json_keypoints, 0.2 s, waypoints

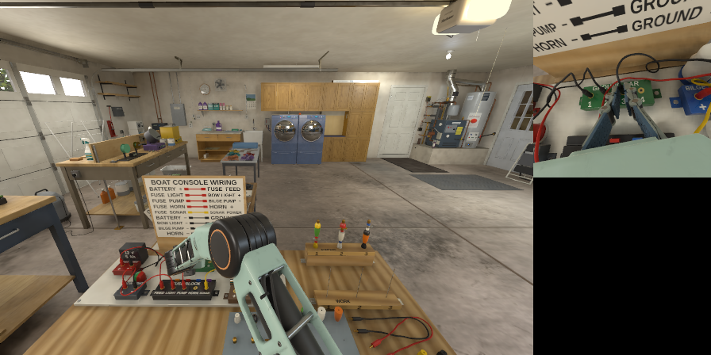R 662 431 67, 73 10 -67, 15 -99 1, 11. Base. Camera 13 136 682, 94 1 -34, 1 -100 0
{"arm": {"points": [574.3, 418.4, 148.2, 659.7, 446.4, 67.2, 664.2, 415.6, 67.3]}, "base": [0.0, 0.0, 0.000]}

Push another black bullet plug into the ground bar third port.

{"arm": {"points": [575.0, 418.4, 150.0, 658.5, 453.0, 67.9, 665.1, 408.9, 68.2]}, "base": [0.0, -0.3, 0.000]}
